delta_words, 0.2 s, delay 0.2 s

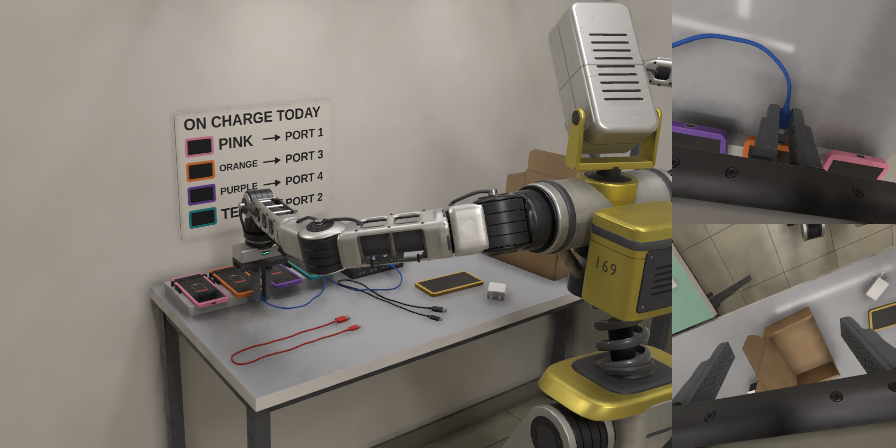R 635 379 1528, 0 100 0, -91 0 -42, 110. L -152 658 1388, 0 100 0, -84 0 -55, 11. Base. Camera 1518, 1 33 94, 100 -2 0

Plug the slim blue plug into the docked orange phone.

L left 7 down 1 away 6 tipaway 0 close 11 B500500500
